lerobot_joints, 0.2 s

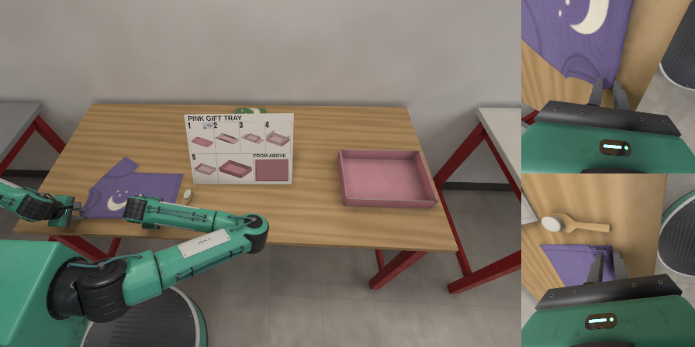R joints 56 55 -75 144 46 -96 173, 406 -201 827, 37 0 -93, -93 0 -37, 20. L joints 97 36 -116 142 55 -80 22, 398 131 836, 37 0 -93, -93 0 -37, 20. Torso joints 554. Base. Camera -57 -642 1777, 58 6 -81, 5 -100 -4
{"right_j1.pos": 55.8, "right_j2.pos": 54.5, "right_j3.pos": -74.5, "right_j4.pos": 144.1, "right_j5.pos": 46.2, "right_j6.pos": -95.7, "right_j7.pos": 172.9, "right_grip.pos": 18, "left_j1.pos": 97.3, "left_j2.pos": 36.3, "left_j3.pos": -115.7, "left_j4.pos": 142.2, "left_j5.pos": 55.5, "left_j6.pos": -79.8, "left_j7.pos": 21.7, "left_grip.pos": 18, "t1.pos": 554.3, "forward.pos": 0.0, "left.pos": 0.0, "turn_left.pos": 0.0}

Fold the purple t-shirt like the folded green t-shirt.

{"right_j1.pos": 58.0, "right_j2.pos": 53.9, "right_j3.pos": -72.2, "right_j4.pos": 143.3, "right_j5.pos": 52.0, "right_j6.pos": -97.4, "right_j7.pos": 172.2, "right_grip.pos": 40, "left_j1.pos": 99.5, "left_j2.pos": 37.1, "left_j3.pos": -113.8, "left_j4.pos": 141.2, "left_j5.pos": 60.7, "left_j6.pos": -79.1, "left_j7.pos": 18.7, "left_grip.pos": 40, "t1.pos": 554.3, "forward.pos": 0.0, "left.pos": -0.1, "turn_left.pos": 0.0}
